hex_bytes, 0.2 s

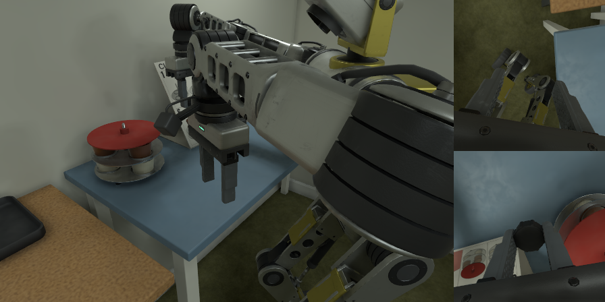R -100 260 791, 0 100 -1, -71 -1 -71, 33. L -16 281 419, 0 100 0, -50 0 86, 60. Base. Camera 463, 0 46 89, 100 0 0

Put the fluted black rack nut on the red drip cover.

794876801800800800C1F800800800800800800757800800800
